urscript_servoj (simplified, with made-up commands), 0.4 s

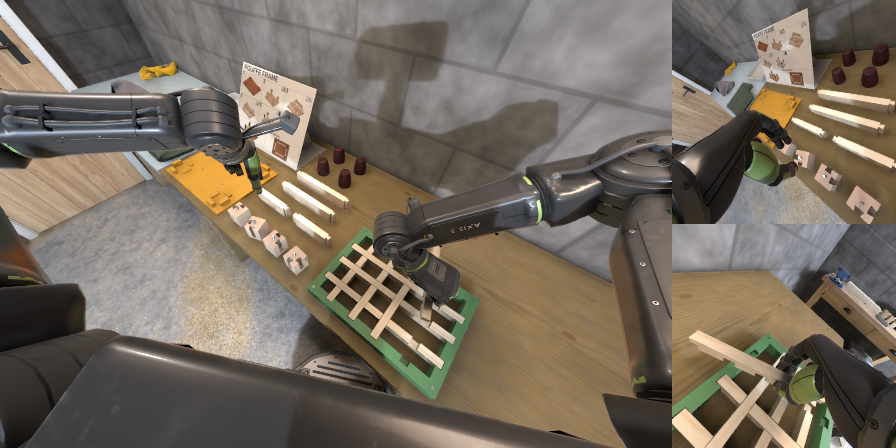R joints 98 17 -121 116 -86 101 23, 334 -163 101, 8 -10 -99, -23 -97 8, 13, tips 14 34 125, 22 62 126, 5 62 126, -10 40 66, -21 39 59. L joints 118 59 -111 128 66 -88 98, 440 264 255, 0 0 -100, -87 -50 0, 28, tips 15 -25 125, 23 -68 126, 7 -68 126, -10 -40 66, -22 -39 60. Torso joints 441. Base. Camera 96 16 602, 59 11 -80, 19 -98 0
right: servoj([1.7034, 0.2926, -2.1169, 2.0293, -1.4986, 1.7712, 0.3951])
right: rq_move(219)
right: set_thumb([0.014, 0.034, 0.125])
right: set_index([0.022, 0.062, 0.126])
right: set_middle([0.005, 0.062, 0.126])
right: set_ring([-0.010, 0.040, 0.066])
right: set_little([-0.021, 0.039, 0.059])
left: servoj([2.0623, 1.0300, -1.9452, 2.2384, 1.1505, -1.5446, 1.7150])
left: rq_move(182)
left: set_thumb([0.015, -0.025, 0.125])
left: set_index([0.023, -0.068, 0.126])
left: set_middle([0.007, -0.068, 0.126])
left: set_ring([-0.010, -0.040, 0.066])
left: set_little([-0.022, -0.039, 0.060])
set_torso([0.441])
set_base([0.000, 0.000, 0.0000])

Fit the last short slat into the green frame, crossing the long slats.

right: servoj([1.6048, 0.2784, -2.1125, 2.1212, -1.3730, 1.6859, 0.7978])
right: rq_move(255)
right: set_thumb([0.016, 0.047, 0.121])
right: set_index([0.021, 0.056, 0.124])
right: set_middle([0.005, 0.058, 0.125])
right: set_ring([-0.011, 0.040, 0.066])
left: servoj([2.0590, 1.0296, -1.9473, 2.2381, 1.1463, -1.5420, 1.7169])
left: rq_move(181)
left: set_thumb([0.016, -0.025, 0.125])
left: set_middle([0.007, -0.068, 0.125])
left: set_little([-0.021, -0.039, 0.060])
set_torso([0.442])
set_base([0.000, 0.000, -0.0001])
